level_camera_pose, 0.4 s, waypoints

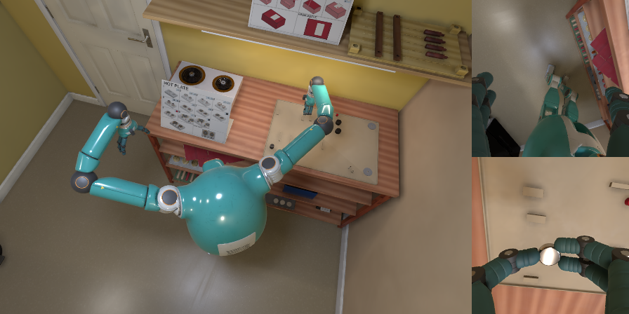R 470 1322 1017, 1 100 -1, -7 -1 -100, 16, tips 0 -20 130, 12 12 131, -12 15 131. L -436 1119 660, 0 100 0, 68 0 73, 126, tips 0 75 145, 12 -74 147, -12 -74 147. Base. Camera 2313, 3 89 46, 100 -3 0
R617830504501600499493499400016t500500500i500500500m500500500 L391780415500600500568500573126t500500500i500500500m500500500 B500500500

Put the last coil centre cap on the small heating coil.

R617830504501600499493499400002t500505498i500496498m500494497 L391780415500600500569500573126 B555527631
